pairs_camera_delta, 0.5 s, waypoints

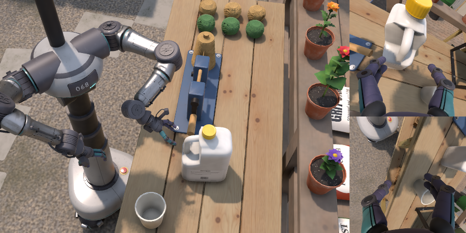R -263 149 1331, 32 43 84, 89 -44 -12, 52, tips 0 -32 96, 8 31 97, -8 31 97. L -5 62 1346, 74 49 46, 4 65 -76, 66, tips 0 39 97, 8 -39 96, -8 -38 97. Camera 1385, 1 -56 -83

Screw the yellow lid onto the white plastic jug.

R: position x=+79 y=-9 z=+24 rotation rx=+20.1 ry=+27.0 rz=+9.2 grip=-1 thumb thumb_x=+0 thumb_y=+1 thumb_z=+0 index index_x=+0 index_y=+0 index_z=+0 middle middle_x=+0 middle_y=+0 middle_z=+0 | L: position x=+14 y=-12 z=-22 rotation rx=-19.6 ry=-35.8 rz=-25.3 grip=-1 thumb thumb_x=+0 thumb_y=+0 thumb_z=+0 index index_x=+0 index_y=+1 index_z=+0 middle middle_x=+0 middle_y=+0 middle_z=+1
